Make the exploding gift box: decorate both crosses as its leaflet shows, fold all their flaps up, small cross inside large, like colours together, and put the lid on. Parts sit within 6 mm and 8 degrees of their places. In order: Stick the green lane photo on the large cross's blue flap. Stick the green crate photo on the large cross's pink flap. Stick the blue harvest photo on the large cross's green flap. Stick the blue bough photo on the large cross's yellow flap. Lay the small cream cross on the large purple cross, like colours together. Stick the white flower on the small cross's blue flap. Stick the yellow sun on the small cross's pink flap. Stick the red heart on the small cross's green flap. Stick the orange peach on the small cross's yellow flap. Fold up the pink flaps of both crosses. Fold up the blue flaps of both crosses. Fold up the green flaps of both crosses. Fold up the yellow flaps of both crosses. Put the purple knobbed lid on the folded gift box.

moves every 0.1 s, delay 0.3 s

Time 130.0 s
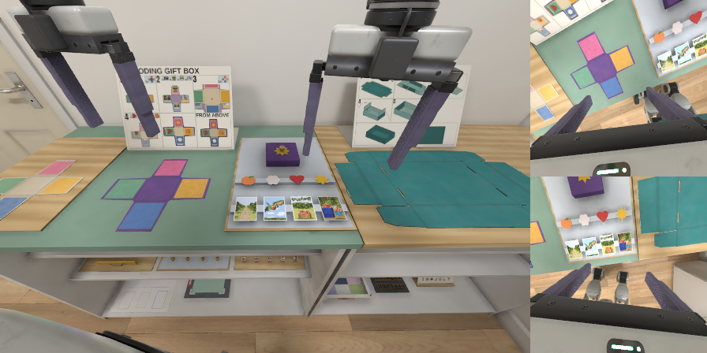C541 R534545318500600500596500473128e587492266 L430541335500600500596500473128e388489275 E516541

hold
R500498500 L500498500
R500492500e500492500 L500492500e500492500
R500484500e500483500 L500484500e500483500
R500478500e500479500 L500478500e500479500
R500475500e499478500 L500474500e501478500
R500476500e499478500 L500476500e501478500
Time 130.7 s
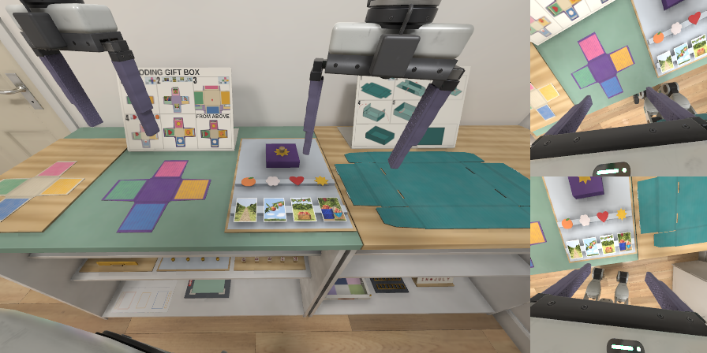C541 R534545318500600500596500473128e587492266 L430540335500600500596500473128e388489275 E516541

R500478500e499479500 L500478500e501478500
R500480500e500480500 L500481500e500480500
R500481500e500480500 L500481500e500480500
R500481500e500480500 L500481500e500480500
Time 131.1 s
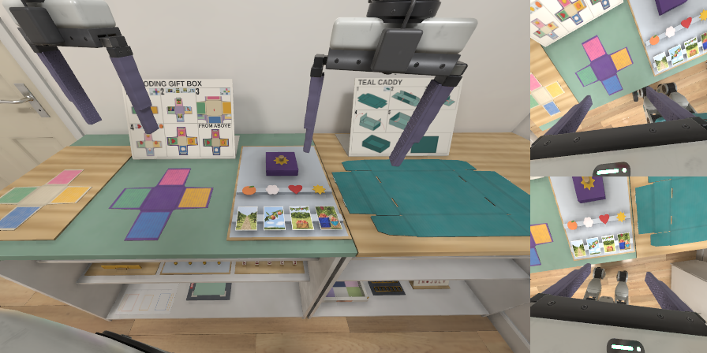C541 R535543318500600500596500473128e587491266 L430539335500600500596500473128e389488275 E516541

R500481500e500480500 L500480500e500480500
R500484500e501481500 L500484500e499482500
R500490500e502486501 L500491500e498487500
hold
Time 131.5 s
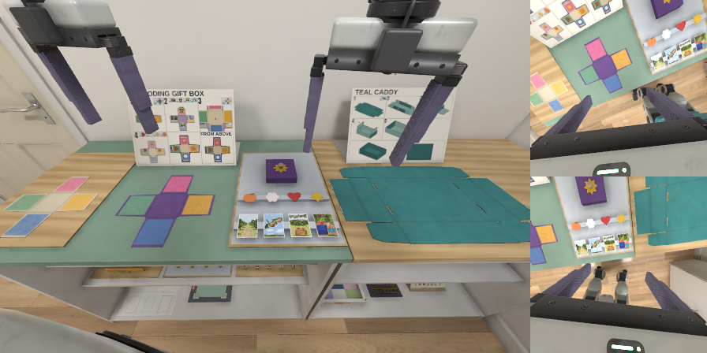C541 R534543318500600500596500473128e587491266 L430539335500600500596500473128e389488275 E516541

L500500500
R500500500
hold
hold
